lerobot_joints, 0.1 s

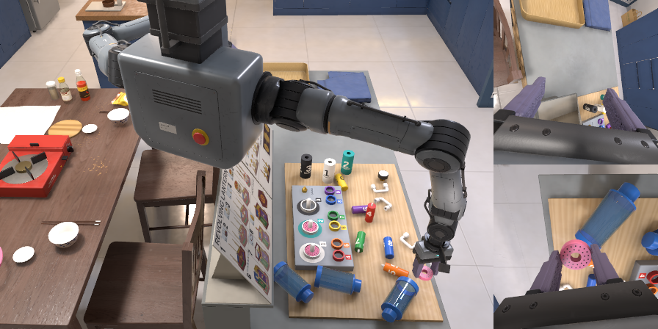R joints 43 93 -109 87 -23 5 53, 150 -656 153, 1 0 -100, -55 83 -1, 48. L joints 70 58 -69 102 -55 -14 -46, 614 246 458, 55 -34 -76, 5 -90 43, 94. Torso joints 666. Base. Camera -820 -551 1304, 68 34 -65, 43 -90 -2
{"right_j1.pos": 42.7, "right_j2.pos": 93.3, "right_j3.pos": -109.1, "right_j4.pos": 87.0, "right_j5.pos": -23.4, "right_j6.pos": 5.0, "right_j7.pos": 53.1, "right_grip.pos": 51, "left_j1.pos": 70.4, "left_j2.pos": 58.4, "left_j3.pos": -69.0, "left_j4.pos": 101.8, "left_j5.pos": -55.2, "left_j6.pos": -13.9, "left_j7.pos": -45.7, "left_grip.pos": 100, "t1.pos": 666.0, "forward.pos": 0.0, "left.pos": 0.0, "turn_left.pos": 0.0}

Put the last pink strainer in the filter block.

{"right_j1.pos": 44.0, "right_j2.pos": 93.1, "right_j3.pos": -105.8, "right_j4.pos": 95.8, "right_j5.pos": -27.9, "right_j6.pos": -3.1, "right_j7.pos": 59.6, "right_grip.pos": 45, "left_j1.pos": 70.4, "left_j2.pos": 58.4, "left_j3.pos": -69.0, "left_j4.pos": 101.8, "left_j5.pos": -55.2, "left_j6.pos": -14.0, "left_j7.pos": -45.6, "left_grip.pos": 100, "t1.pos": 665.9, "forward.pos": -0.1, "left.pos": 0.1, "turn_left.pos": 0.0}
